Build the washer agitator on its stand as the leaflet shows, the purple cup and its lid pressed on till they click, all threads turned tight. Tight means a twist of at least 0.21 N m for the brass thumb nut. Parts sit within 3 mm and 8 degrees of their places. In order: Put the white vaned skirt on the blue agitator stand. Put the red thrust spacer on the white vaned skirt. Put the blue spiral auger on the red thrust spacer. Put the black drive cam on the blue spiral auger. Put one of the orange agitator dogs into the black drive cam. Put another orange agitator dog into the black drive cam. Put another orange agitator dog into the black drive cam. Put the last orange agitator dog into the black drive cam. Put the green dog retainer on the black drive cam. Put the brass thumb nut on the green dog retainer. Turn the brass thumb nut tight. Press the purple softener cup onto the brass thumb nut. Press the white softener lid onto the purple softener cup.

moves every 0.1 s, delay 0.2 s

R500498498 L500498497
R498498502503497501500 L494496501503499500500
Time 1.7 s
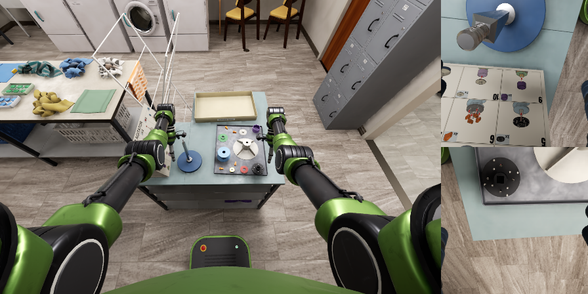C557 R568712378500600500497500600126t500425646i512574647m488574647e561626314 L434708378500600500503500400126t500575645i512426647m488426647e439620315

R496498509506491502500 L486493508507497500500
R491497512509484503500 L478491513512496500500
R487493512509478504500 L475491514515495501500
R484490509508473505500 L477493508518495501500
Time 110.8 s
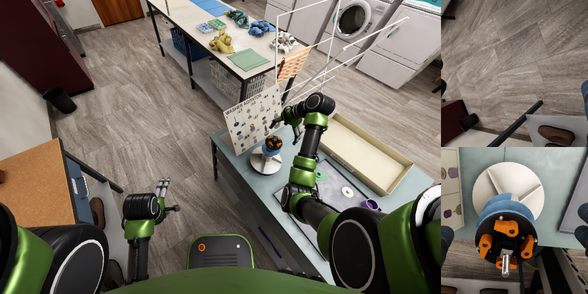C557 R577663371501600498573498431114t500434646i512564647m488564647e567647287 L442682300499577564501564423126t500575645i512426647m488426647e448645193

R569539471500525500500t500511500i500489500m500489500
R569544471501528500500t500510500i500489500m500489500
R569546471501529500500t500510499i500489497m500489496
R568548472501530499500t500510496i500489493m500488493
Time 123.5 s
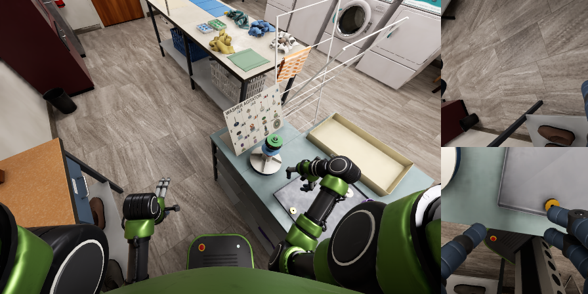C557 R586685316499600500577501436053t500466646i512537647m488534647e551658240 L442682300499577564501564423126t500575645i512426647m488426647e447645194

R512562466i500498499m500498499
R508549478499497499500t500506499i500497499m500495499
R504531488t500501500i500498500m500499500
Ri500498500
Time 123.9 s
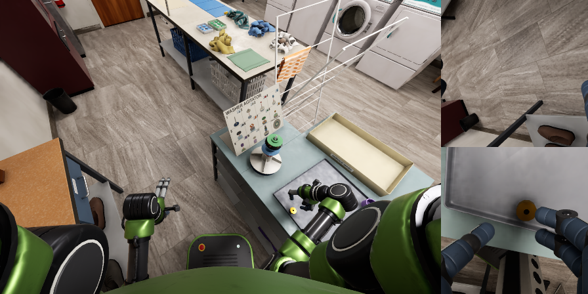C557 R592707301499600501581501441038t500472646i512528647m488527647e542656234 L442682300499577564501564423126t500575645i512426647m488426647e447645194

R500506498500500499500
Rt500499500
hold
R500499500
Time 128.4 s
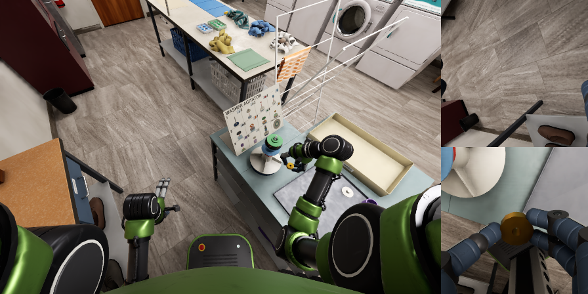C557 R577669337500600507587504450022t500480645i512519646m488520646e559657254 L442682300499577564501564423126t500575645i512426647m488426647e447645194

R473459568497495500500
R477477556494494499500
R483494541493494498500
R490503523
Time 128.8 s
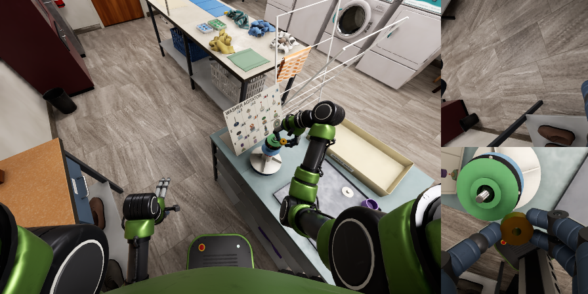C557 R569654359499600506588504453022t500480645i512519646m488521646e565651277 L442682300499577564501564423126t500575645i512426647m488426647e447645194

hold
hold
R499500499500500500500
hold
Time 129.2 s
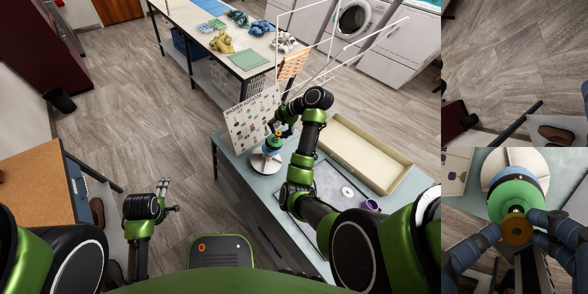C557 R566654366500600500590500457022t500480645i512519646m488520646e565646288 L442682300499577564501564423126t500575645i512426647m488426647e447645193

hold
hold
R500499499
R500499498
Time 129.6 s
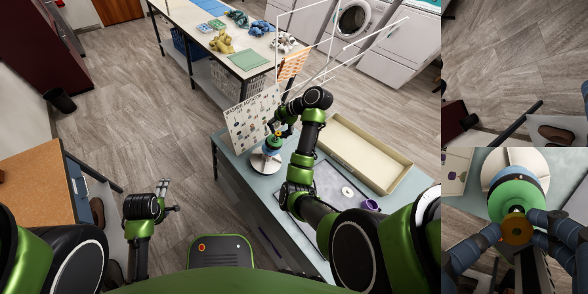C557 R566655367500600500590500457022t500480645i512519646m488520646e565646289 L442682300499577564501564423126t500575645i512426647m488426647e447645194

hold
hold
hold
hold
R500500499
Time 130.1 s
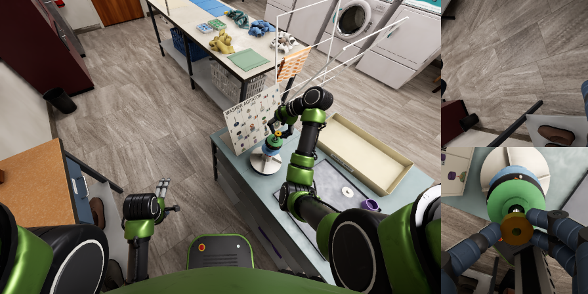C557 R566655367500600500590500457022t500480645i512519646m488520646e565646289 L442682300499577564501564423126t500575645i512426647m488426647e447645194

R500502499500500499500
R500505499
R500506499
R500506499
R500506499
R500506499
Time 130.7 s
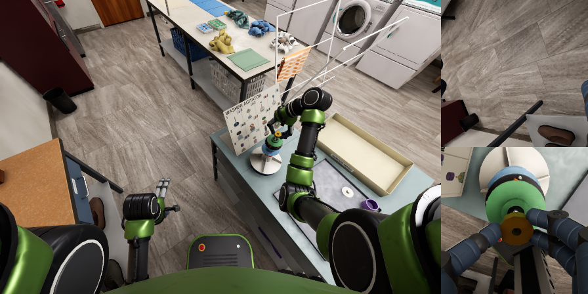C557 R566656367501600500590499457022t500480645i512519646m488520646e565647288 L442682300499577564501564423126t500575645i512426647m488426647e447645194

R499507499
R499507499
R499507499
R500507499
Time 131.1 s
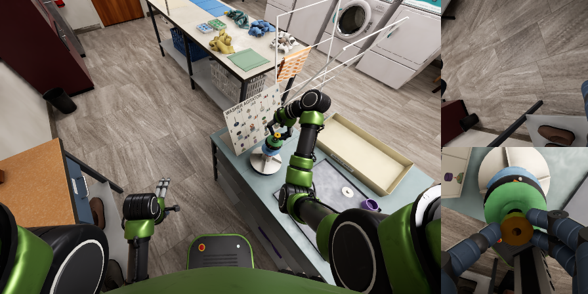C557 R566658367501600500590499457022t500480645i512519646m488521646e565647287 L442682300499577564501564423126t500575645i512426647m488426647e447645194

R500507499
R500505499
hold
hold
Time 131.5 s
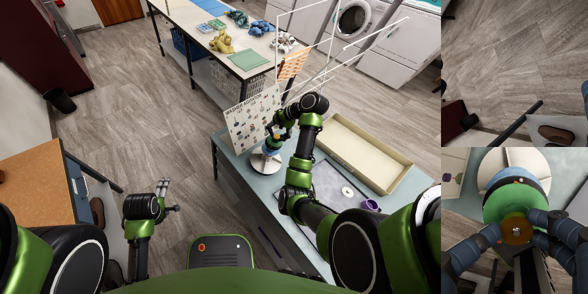C557 R566661367501600500590499457022t500480645i512519646m488521646e564648286 L442682300499577564501564423126t500575645i512426647m488426647e447645194

hold
R500500500500517500500
R501501500500535500500
R501501499501550500500
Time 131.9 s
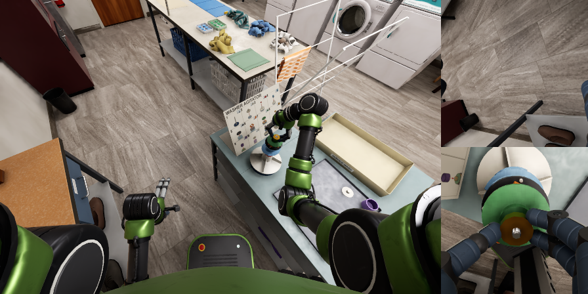C557 R566662367501600500590499457022t500480645i512519646m488520646e564648286 L442682300499577564501564423126t500575645i512426647m488426647e447645194

R501500499501555500500
R501500499501557500500
R501500499501555500500t500505499i500496499m500494498
R501499499501540500500t500502500i500499500m500498500
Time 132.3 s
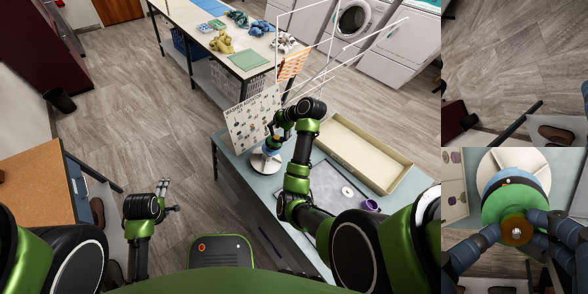C557 R566662367501600499558499419022t500480645i512519646m488520646e562651280 L442682300499577564501564423126t500575645i512426647m488426647e448645194

R501498499501523500500t500499500i500501500m500501500
Rt500498500i500502500m500502500
Rt500497500i500504500m500503500
Rt500496500i500505500m500504500
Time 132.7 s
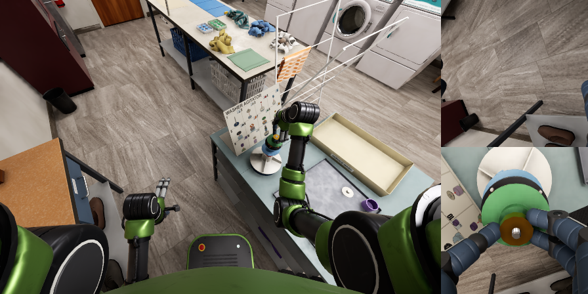C557 R566662367500600500520499402025t500479645i512520646m488522647e560652278 L442682300499577564501564423126t500575645i512426647m488426647e448645194

Rt500488500i500513500m500513500
Rt500487500i500513500
hold
hold
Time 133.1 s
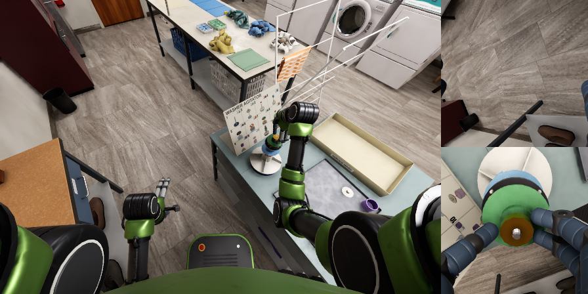C557 R566662367500600500519500402035t500474645i512525646m488527647e559652277 L442682300499577564501564423126t500575645i512426647m488426647e447645194

R493499491
R489499484t500499500
R495499483
R506499486
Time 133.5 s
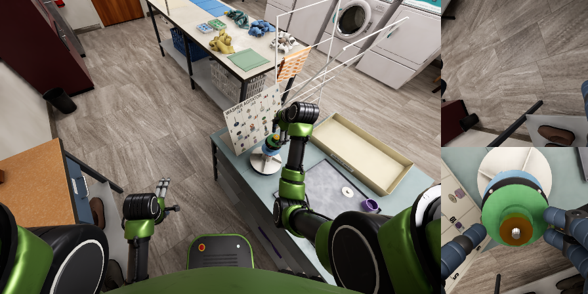C557 R566662366500600500519500402054t500464645i512535646m488536647e559652277 L442682300499577564501564423126t500575645i512426647m488426647e447645194

R516499492
R521500494
R521500492
R519500488t500503500
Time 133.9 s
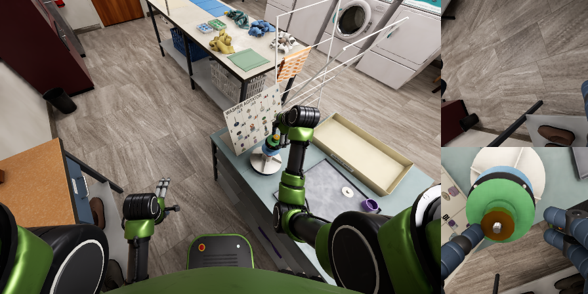C557 R567661362500600500519500402058t500461645i512535646m488536646e560653274 L442682300499577564501564423126t500575645i512426647m488426647e448645194

R514500483t500504500
R509500480t500505500
R502499478t500506500
R495499478500500500500t500506500
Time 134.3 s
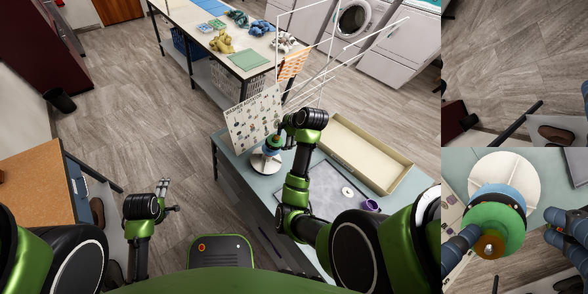C557 R572662359500600500519500402059t500459645i512535646m488536646e561654272 L442682300499577564501564423126t500575645i512426647m488426647e447645193

R488499481t500506500
R483500486
R479500492
R478500497t500499500
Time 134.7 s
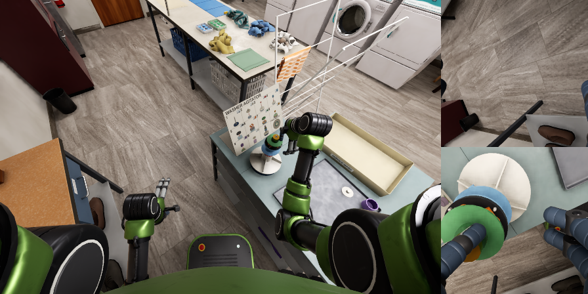C557 R572662354500600500518500402054t500465646i512535646m488536646e560655267 L442682300499577564501564423126t500575645i512426647m488426647e447645194

R480499503t500497500
R482500508t500495500
R486500514t500495500
R492500517t500495500
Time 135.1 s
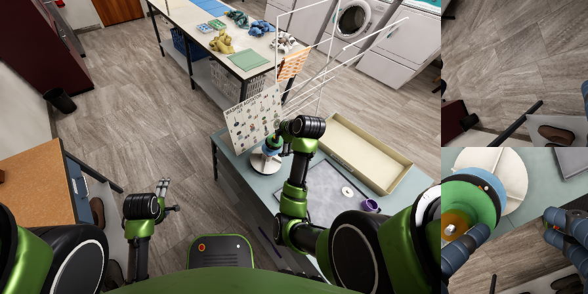C557 R566662352501600500519500402052t500467645i512535646m488536646e558656265 L442682300499577564501564423126t500575645i512426647m488426647e447645194

R498500520t500494500
R505499520t500494500
R512500517t500494500
R517499513
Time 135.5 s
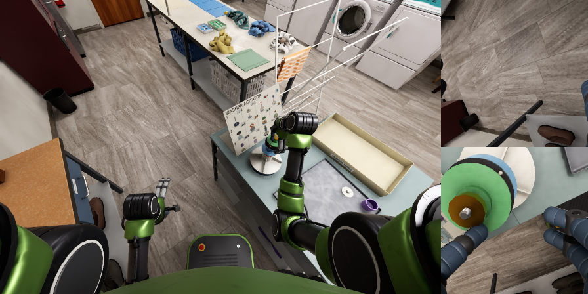C557 R563662358500600500519500402054t500464645i512535646m488536646e558654270 L442682300499577564502564423126t500575645i512426647m488426647e448645194

R521500507
R523499501t500500501
R522499495t500502501
R518499489t500503500
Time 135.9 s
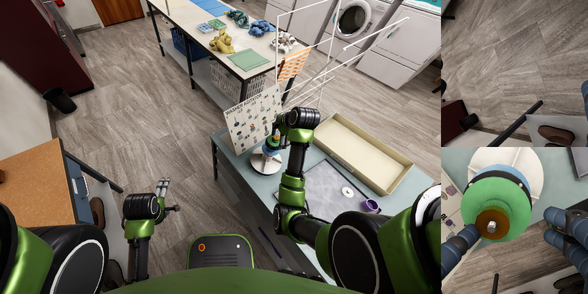C557 R566662361500600500519500402060t500458645i512535646m488536646e559653273 L442682300499577564502564423126t500575645i512426647m488426647e448645194

R513499484t500505500
R507499481t500505500
R501499480t500506500
R495500479t500507500
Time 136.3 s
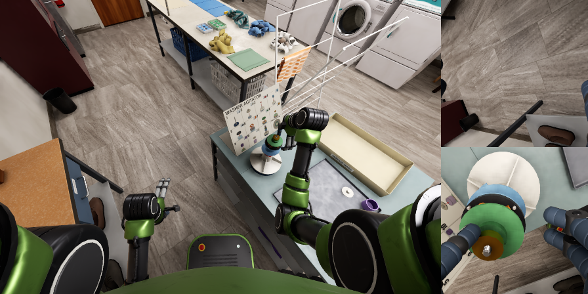C557 R573662359500600500519500402060t500458646i512535646m488536646e560654271 L442682300499577564501564423126t500575645i512426647m488426647e447645193

R488500481t500507499
R482500484
R478499491
R477499497
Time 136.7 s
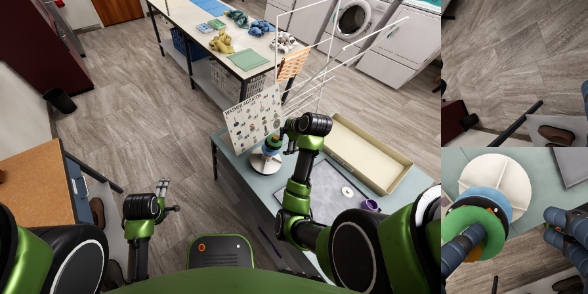C557 R572662354500600500518500402054t500464646i512535646m488536646e559655267 L442682300499577564501564423126t500575645i512426647m488426647e447645194

R480499504t500498500
R482500509t500496500
R487500514t500495501
R492500517t500495501
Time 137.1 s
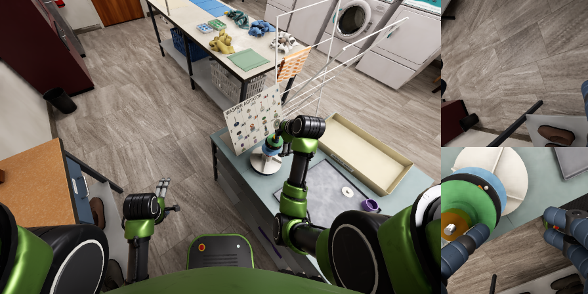C557 R566662352501600500519500402051t500467645i512535646m488536646e558656265 L442682300499577564501564423126t500575645i512426647m488426647e448645194

R498500519t500494501
R505500520t500494501
R512500517t500494500
R517499514t500496500
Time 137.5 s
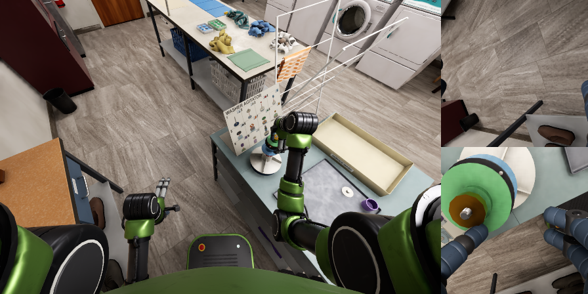C557 R563662357501600500519500402053t500465645i512535646m488536646e558655269 L442682300499577564501564423126t500575645i512426647m488426647e448645194

R521499507
R522499502
R516499498t500502500
Rt500503500
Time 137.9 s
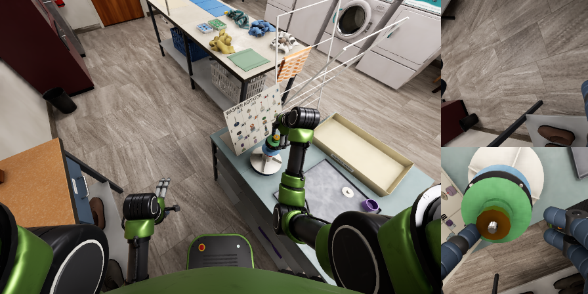C557 R566662361500600500519500402060t500459646i512535646m488536646e559653273 L442682300499577564502564423126t500575645i512426647m488426647e448645194

R503499498t500504500
Rt500505500
hold
Rt500505499
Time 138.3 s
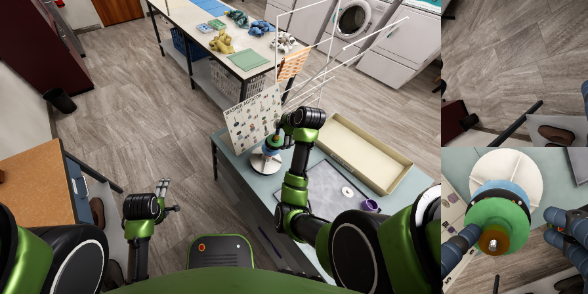C557 R570662361500600500519500402059t500459646i512535646m488536646e560653273 L442682300499577564501564423126t500575645i512426647m488426647e447645194

R501500498t500505499
R505500494500498500500
R510500490500496500500t500505500
R511499485500494500500
R509499482500494501500
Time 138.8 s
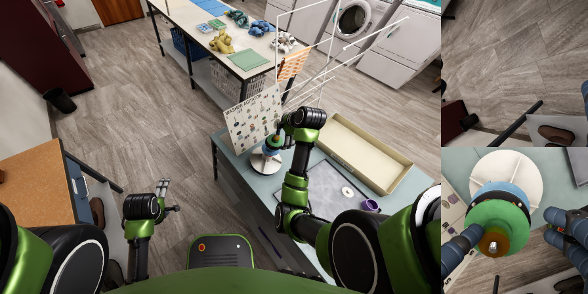C557 R571662361500600500519500402057t500462645i512535646m488536646e560653273 L442682300499577564501564423126t500575645i512426647m488426647e447645193

R504499480500494501500t500506499
R498499480500493500500
R492500482500493500500
R487499485500493500500
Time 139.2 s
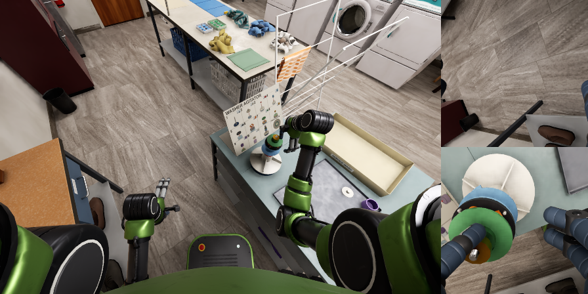C557 R574662356500600500525500403054t500464645i512535646m488536646e561654270 L442682300499577564501564423126t500575645i512426647m488426647e447645193

R484500490500493500500t500498500
R483500495500493500500t500496501
R482500501500493500500t500495501
R483500506500493500500t500495501
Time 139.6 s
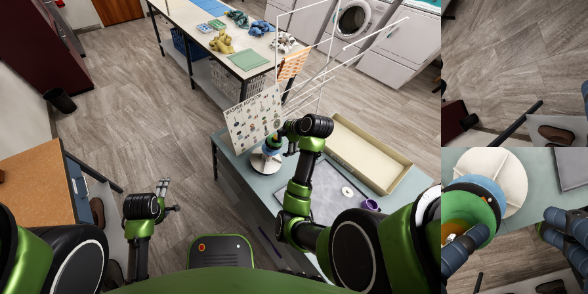C557 R570662352500600500532500405051t500467645i512535646m488536646e560655267 L442682300499577564501564423126t500575645i512426647m488426647e447645194

R486499511500494500500t500495501
R490499516500494500500t500494501
R496499519500494500500
R502500521500494500500t500494500
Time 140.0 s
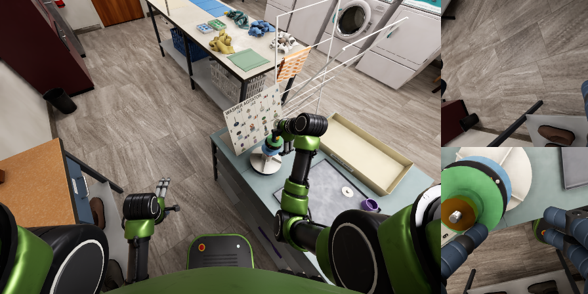C557 R565662354500600500539500408053t500465645i512535646m488536646e559655268 L442682300499577564501564423126t500575645i512426647m488426647e447645194

R509500520500494500500
R514500518500494500500
R519499513501494500500t500499500
R520499508501494500500t500501500
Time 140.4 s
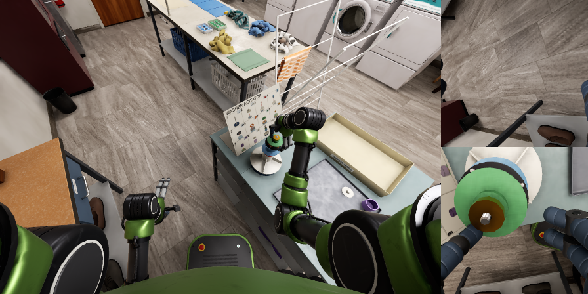C557 R566662360500600500545500411059t500459646i512535646m488536646e560654273 L442682300499577564502564423126t500575645i512426647m488426647e448645194

R521499502501494500500t500502500
R521499497500494500500t500503500
R519500492500493500500t500504500
R516499487500493500500t500505500
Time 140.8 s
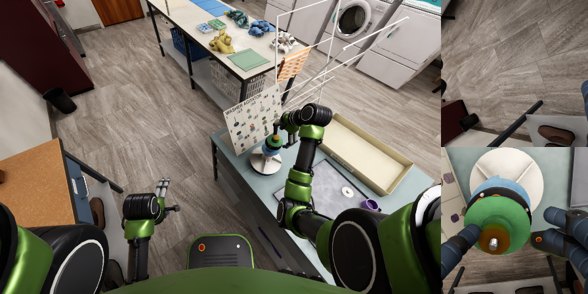C557 R573662363500600500552500415060t500458646i512535646m488536646e563652277 L442682300499577564501564423126t500575645i512426647m488426647e447645194

R510499483500493500500t500506500
R505499480500494500500t500507499
R498500480500494500500
R492500481499493500500t500505499
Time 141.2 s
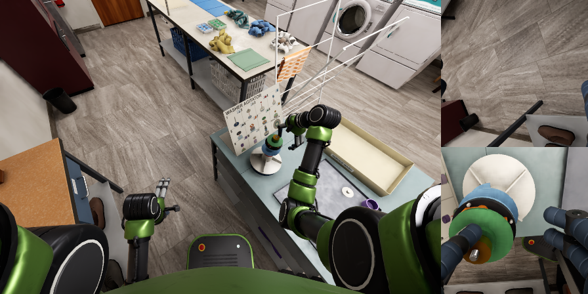C557 R577662360500600501557500418058t500460646i512535646m488536646e564652275 L442682300499577564501564423126t500575645i512426647m488426647e447645193

R487499484500493500500t500502500
R483500489500493500500
R482500495500493500500t500498501
R482500500500493500500t500496500
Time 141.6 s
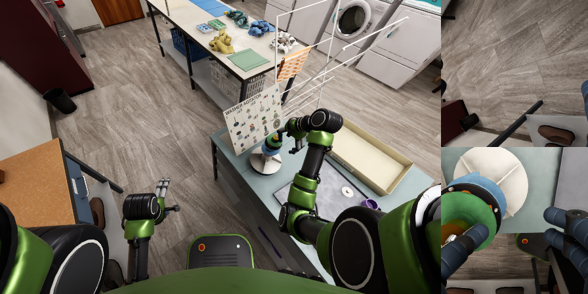C557 R575662355500600501563500422052t500467645i512535646m488536646e564653272 L442682300499577564501564423126t500575645i512426647m488426647e447645194

R483500506499493500500t500494501
R485499511500494500500
R489499516500494500500t500494501
R494499520500494500500t500494500
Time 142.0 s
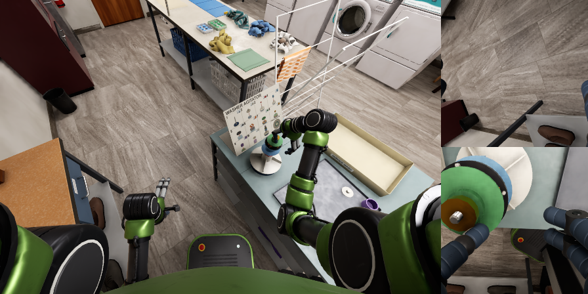C557 R570662355500600500568500427052t500467645i512535646m488536646e562654272 L442682300499577564501564423126t500575645i512426647m488426647e447645194

R500499521500494500500t500494500
R507499521500494500500
R513500518500494500500
R516500515500494500500t500501500
